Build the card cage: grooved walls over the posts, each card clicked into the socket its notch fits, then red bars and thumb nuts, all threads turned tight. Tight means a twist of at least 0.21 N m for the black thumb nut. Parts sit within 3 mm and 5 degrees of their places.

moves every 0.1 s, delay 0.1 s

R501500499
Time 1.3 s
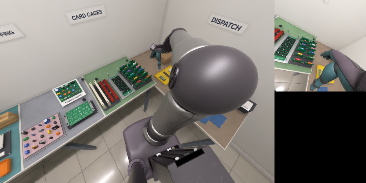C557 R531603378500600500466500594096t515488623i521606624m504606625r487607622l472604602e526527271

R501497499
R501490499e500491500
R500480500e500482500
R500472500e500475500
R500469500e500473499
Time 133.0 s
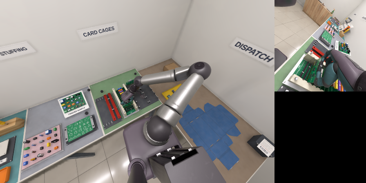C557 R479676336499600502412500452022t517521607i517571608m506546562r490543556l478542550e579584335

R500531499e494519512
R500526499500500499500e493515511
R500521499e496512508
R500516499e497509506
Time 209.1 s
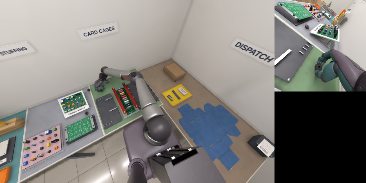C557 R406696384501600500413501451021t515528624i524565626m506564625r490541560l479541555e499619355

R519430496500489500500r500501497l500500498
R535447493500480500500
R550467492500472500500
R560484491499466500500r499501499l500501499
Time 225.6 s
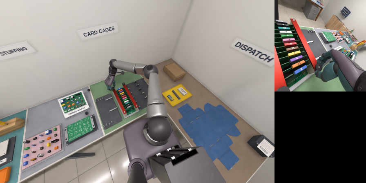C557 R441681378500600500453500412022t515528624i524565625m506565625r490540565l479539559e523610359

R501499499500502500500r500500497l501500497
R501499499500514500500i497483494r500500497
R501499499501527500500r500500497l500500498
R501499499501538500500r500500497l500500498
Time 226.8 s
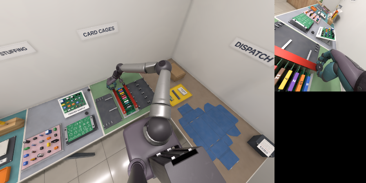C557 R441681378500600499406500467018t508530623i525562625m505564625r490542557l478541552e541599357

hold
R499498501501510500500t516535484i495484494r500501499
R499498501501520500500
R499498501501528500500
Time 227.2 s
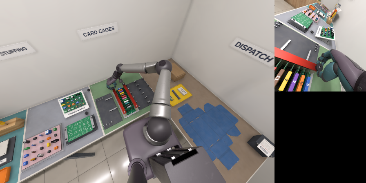C557 R441681378500600499404500472018t509530624i525563625m505563625r490542556l478542551e541598357

R500498500501529500500t517536484i497482493m500483492e496464491
R500498499501522500500
hold
hold
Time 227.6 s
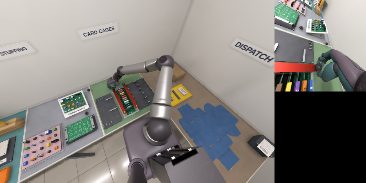C557 R441681378500600500400500501017t509530624i525563625m504562624r490543556l478542551e541587354

Rt518536483i496482493m501485493
hold
hold
R500499498500509500500
R500499498500516500500t514528490i496486495m499488495
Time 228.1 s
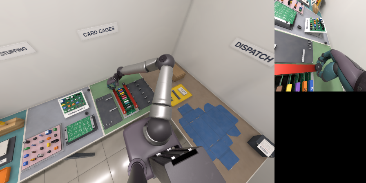C557 R441681378500600500400500502017t510530624i525563625m506562625r490543556l478542551e540585353

R501498498500516500500t506510498i498495499m500496499
Rt501499500i500501500m500501500
Rt502497500i501504500m500503500
Rt503495500i501506500m500504499
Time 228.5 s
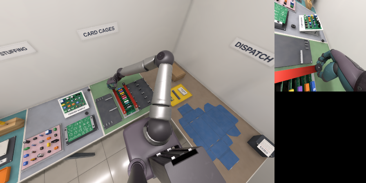C557 R441681378500600500401500517021t507528624i525564625m506564625r490543556l478542551e536579351

Rt506485500i501516500m500515499r500500503l500498504
Rt506486500i499511500m500513500r500499503l500499503
Rt504492500m500508500r500498507l501498506
Rt502500500r500499503l501500503
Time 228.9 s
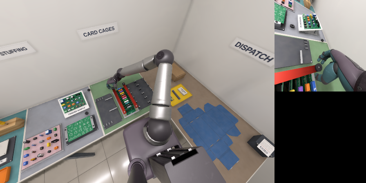C557 R441681378500600500402500517045t513516624i526577625m506576625r490542558l478540554e536578351

Ri499500500m500499500r500500502l500500503
Rr500500502l500500502
hold
R500497499r500500502
R498486497500498500500r500500502l501500501
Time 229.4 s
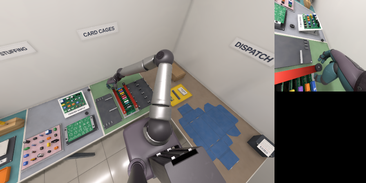C557 R441681378500600500402500517046t514516624i524577625m506577625r490541563l478540558e536578351

R493474492500496500500
R478473477500488500500
R462479462500480500500r500499501l500499501
R447489448500472500500
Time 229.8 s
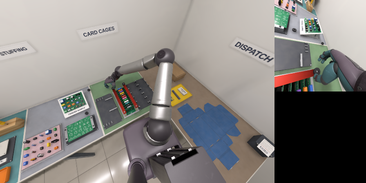C557 R436674375500600500401500510046t514516624i524577625m506577625r490541565l479540559e536576350

R440495443500468500500
R437498440500467500500
R437499438500466500500e446535510
R436499438500466501500e440538506
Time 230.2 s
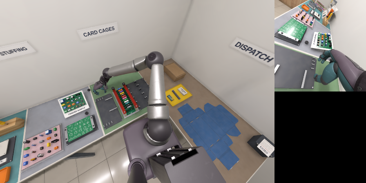C557 R417673356501600500403501475046t514516624i524577625m506577625r490540566l478539560e524582353

R437500438500466501500
R437501439500467500500
R440505440500468500500
R449516448499472500500
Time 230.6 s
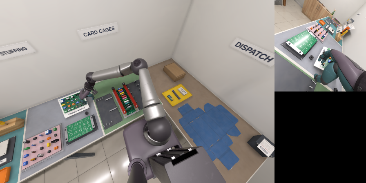C557 R396673337500600501420501440046t514516624i524577625m506577625r490540566l478539560e504594354

R461530460499478501500
R477544475500487501500
R489551487500493501500e476539491
R497549495e487535495
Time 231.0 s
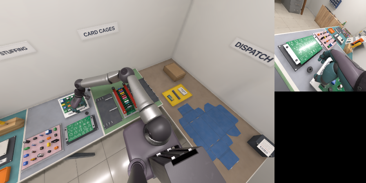C557 R384683324500600500436500423046t514516624i524577625m506577625r490540566l478539560e485605348

R500542498
R501527499
R501514499
hold
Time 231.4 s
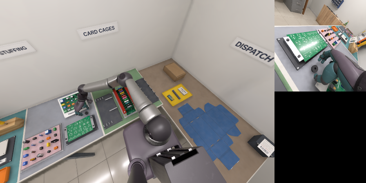C557 R383695323500600500437500422046t514516624i524577625m506577625r490540566l478539560e481614347

hold
hold
R502506499
R502513499
R502518499
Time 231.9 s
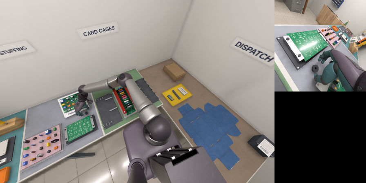C557 R383696324500600500437500422046t514516624i524577625m506577625r490540566l478539560e481615347

R502517499t501505500i500495500m500495500
R501511500t501511500i500489500m500489500
Rt500511500i500489500m500489500
Rt500503500i500496500m500501500
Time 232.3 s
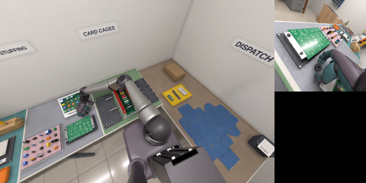C557 R383702323500600500437500422037t515521624i524572625m506572625r490540566l478539560e481619346

R502500499t500503500i500499500m500499500l500501499
Rt501509498i499496499m500495499r500500497l501500497
Rt501516496i499492498m500490497l501500497
Rr500500497l501501497
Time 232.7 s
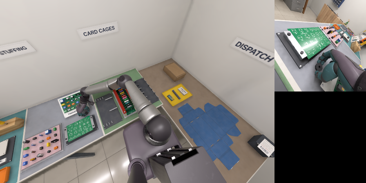C557 R383703323500600500437500422024t515528624i524567625m506567625r490540565l478539559e480619346

R501496500t501514496i499491498m500493498r500500497l501501497
R501484500r500500497
R501469500r500500497l500500498e504485503
R501449499r500500497l500500498e506473504
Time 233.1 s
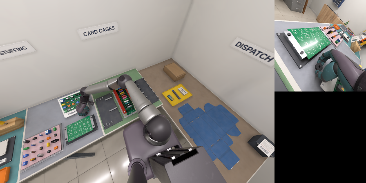C557 R383702323500600500437500422021t515529623i524566625m506565625r490540561l479540555e481618346

R503433499e509464505
R514427498500497500500r500501498l500501498
R528431497500494500500
R551451497500489499500
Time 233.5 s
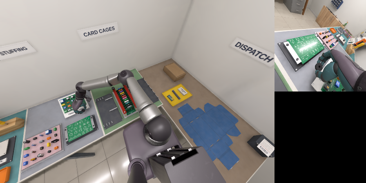C557 R384684323500600500437500422021t515529624i524566625m506565625r490540558l479540553e484608348

R569472496500485499500r499501499l500501499
R581488495500482499500e559489519
R586495494499481500500e563494517
R587499494499480500500r500502499e563495513
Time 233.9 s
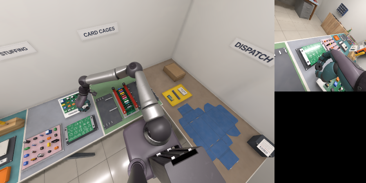C557 R406671322500600501452501412021t515529624i524566625m506565625r490541557l478542551e505598355

R587499494499480500500e564495509
R588499494500480499500e563495505
R588499494500481499500e563495501
R588500494500481499500e563495497
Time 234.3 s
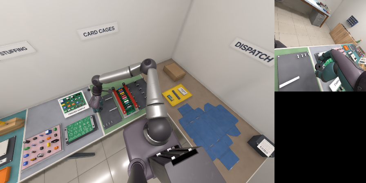C557 R431671321500600501469500405021t515529624i524566625m506565625r490543556l478542551e520596357

R587500495499481500500e564496493
R582500495499481500500e560496490
R573501495499483499500e553498489
R555506496500487499500
